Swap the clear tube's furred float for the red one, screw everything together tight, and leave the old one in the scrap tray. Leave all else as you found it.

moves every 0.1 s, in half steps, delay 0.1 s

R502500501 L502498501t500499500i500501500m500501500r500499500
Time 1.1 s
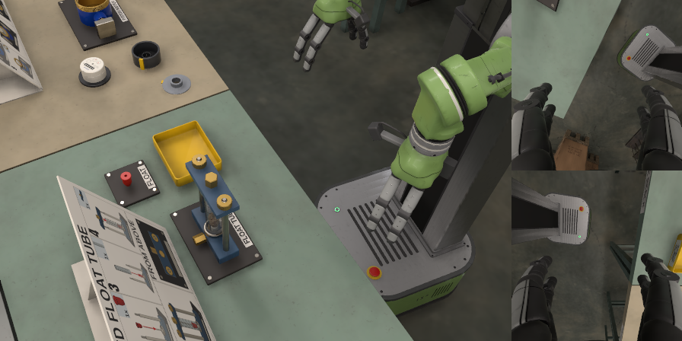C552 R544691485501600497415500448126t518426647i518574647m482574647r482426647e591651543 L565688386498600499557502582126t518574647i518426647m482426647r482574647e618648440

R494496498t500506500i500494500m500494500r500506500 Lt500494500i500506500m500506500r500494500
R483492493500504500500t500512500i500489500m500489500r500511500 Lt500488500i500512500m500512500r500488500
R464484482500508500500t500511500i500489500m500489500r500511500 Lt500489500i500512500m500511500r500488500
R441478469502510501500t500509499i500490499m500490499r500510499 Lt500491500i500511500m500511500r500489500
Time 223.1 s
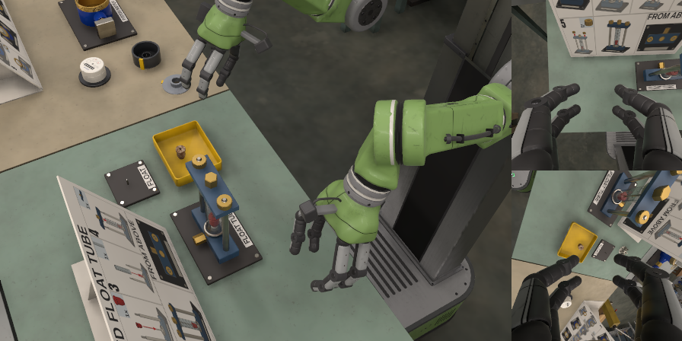C552 R480677444467592479459466415050t518467646i518533647m482533646r482467647e553664491 L527682353468592478459508591050t519533646i518467647m482467647r482533647e608647408

hold
hold
hold
hold
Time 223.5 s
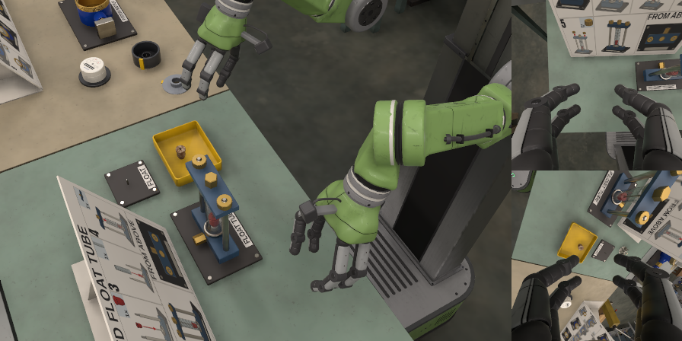C552 R480677444467592479459466415050t518467646i518533647m482533646r482467647e554664491 L527682353468592478459508591050t519533646i518467647m482467647r482533647e608647408

hold
hold
hold
hold
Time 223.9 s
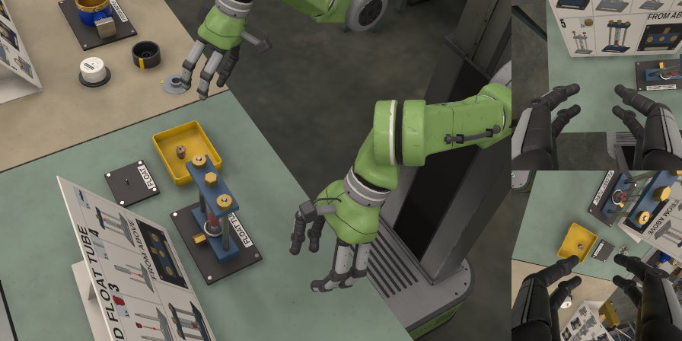C552 R480677444467592479459466415050t518467646i518533647m482533646r482467647e554664491 L527682353468592478459508591050t519533646i518467647m482467647r482533647e608647408

done
